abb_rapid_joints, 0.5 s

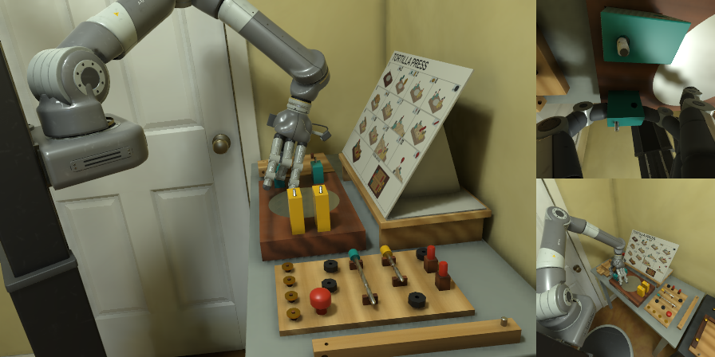R joints -25 59 -51 105 21 82 50, 468 -94 71, -40 11 -91, -51 -85 12, 44, tips 0 -36 159, 30 102 174, 0 31 159, -30 94 176. Torso joints 861. Base. Camera -100 -926 461, 51 78 -36, 81 -58 -11
MoveAbsJ [-25.0,58.9,-51.0,104.9,20.7,81.8,50.1], vmax, fine, tool0;
g_MoveTo 43.8;
Set_thumb [0.0,-36.5,158.5];
Set_index [30.3,101.5,174.2];
Set_middle [0.0,30.6,158.6];
Set_ring [-30.3,94.0,176.0];
Set_torso [861.1];
Set_base [0.0,0.0,0.0];

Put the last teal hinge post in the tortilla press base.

MoveAbsJ [-24.9,59.2,-50.8,104.7,21.0,81.5,50.2], vmax, fine, tool0;
g_MoveTo 29.0;
Set_thumb [0.0,-19.2,151.3];
Set_index [30.3,108.2,169.8];
Set_middle [0.0,4.1,146.6];
Set_ring [-30.3,94.1,175.9];
